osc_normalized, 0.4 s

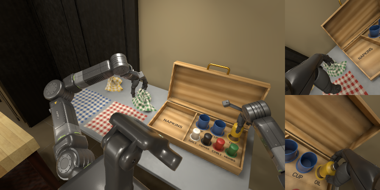R 673 -182 113, 1 -1 -100, 100 3 1, 38, tips 15 18 124, 24 71 125, 6 70 125, -10 42 56, -22 42 51. L 500 301 213, 0 0 -100, -100 0 0, 72, tips 15 -3 124, 24 -90 125, 7 -90 125, -10 -41 66, -22 -40 59. Base. Camera -24 -144 724, 61 49 -62, 62 -78 -1

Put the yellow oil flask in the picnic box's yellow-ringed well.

[0.000, -0.004, -0.119, 0.000, 0.000, 0.000, 0.52, 0.000, 0.000, 0.000, 0.000, 0.000, 0.000, 0.000, 0.000, 0.000, 0.000, 0.000, 0.000, 0.000, 0.000, 0.000, -0.002, -0.003, 0.002, 0.000, 0.000, 0.000, -0.49, 0.000, 0.000, 0.000, 0.000, 0.000, 0.000, 0.000, 0.000, 0.000, 0.000, 0.000, 0.000, 0.000, 0.000, 0.000, 0.000, 0.000, 0.000]
